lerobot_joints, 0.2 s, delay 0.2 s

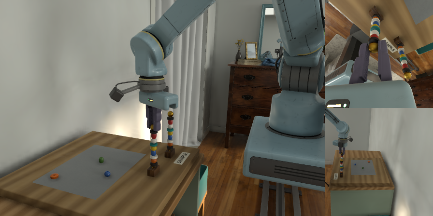R joints -80 46 -58 117 38 58 92, 409 280 922, 0 0 -100, 89 -47 0, 16. Torso joints 528. Base. Camera 135 881 1144, 36 -89 -26, -92 -38 1
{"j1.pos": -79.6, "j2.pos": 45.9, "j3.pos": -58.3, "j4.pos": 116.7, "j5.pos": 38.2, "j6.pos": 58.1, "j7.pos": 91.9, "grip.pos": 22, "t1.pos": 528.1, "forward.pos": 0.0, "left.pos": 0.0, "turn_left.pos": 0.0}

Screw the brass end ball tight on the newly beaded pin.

{"j1.pos": -81.2, "j2.pos": 47.8, "j3.pos": -61.2, "j4.pos": 117.2, "j5.pos": 40.2, "j6.pos": 60.3, "j7.pos": 100.8, "grip.pos": 9, "t1.pos": 528.2, "forward.pos": 0.0, "left.pos": 0.1, "turn_left.pos": 0.0}
